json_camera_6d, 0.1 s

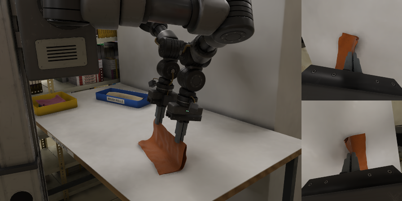R 96 130 1003, -16 96 22, -92 -7 -38, 2. L 31 82 1171, -17 96 21, 92 8 39, 2. Base. Camera 514, -4 -96 -29
{"right": {"position": [0.096, 0.130, 1.003], "rotation": [0.355, 0.263, -0.897, -0.920, -0.070, -0.384], "gripper": 0.002}, "left": {"position": [0.031, 0.082, 1.171], "rotation": [-0.355, -0.261, 0.898, 0.919, 0.078, 0.386], "gripper": 0.002}, "base": [0.000, 0.000, 0.000]}

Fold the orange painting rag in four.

{"right": {"position": [0.122, 0.153, 1.021], "rotation": [0.355, 0.261, -0.898, -0.905, -0.143, -0.400], "gripper": 0.000}, "left": {"position": [0.056, 0.105, 1.188], "rotation": [-0.355, -0.259, 0.898, 0.905, 0.145, 0.400], "gripper": 0.000}, "base": [0.000, 0.000, 0.000]}
